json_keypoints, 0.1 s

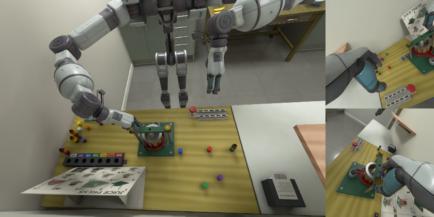R 712 -203 233, -1 -1 -100, 21 98 -1, 20, tips 22 39 153, 33 85 154, 8 74 154. L 549 206 349, 1 0 -100, -100 1 -1, 59, tips 21 -18 153, 34 -98 155, 9 -98 155. Base. Camera 1045 54 899, -55 -12 -82, -2 99 -13
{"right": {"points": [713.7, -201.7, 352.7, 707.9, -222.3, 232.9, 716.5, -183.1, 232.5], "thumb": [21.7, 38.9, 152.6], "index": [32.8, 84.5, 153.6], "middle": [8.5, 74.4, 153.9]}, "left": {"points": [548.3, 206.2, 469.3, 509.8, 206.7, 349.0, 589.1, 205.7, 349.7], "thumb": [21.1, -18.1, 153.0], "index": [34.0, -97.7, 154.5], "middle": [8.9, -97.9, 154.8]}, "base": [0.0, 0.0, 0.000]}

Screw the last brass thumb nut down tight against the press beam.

{"right": {"points": [711.1, -202.1, 354.0, 704.4, -212.3, 234.1, 716.3, -192.4, 233.9], "thumb": [23.7, 59.9, 145.6], "index": [32.9, 77.5, 152.6], "middle": [8.4, 63.4, 149.9]}, "left": {"points": [547.3, 205.9, 469.8, 508.8, 206.4, 349.4, 588.2, 205.4, 350.2], "thumb": [21.2, -17.9, 153.0], "index": [34.0, -97.8, 154.5], "middle": [8.8, -97.4, 154.7]}, "base": [-0.1, 0.0, 0.000]}
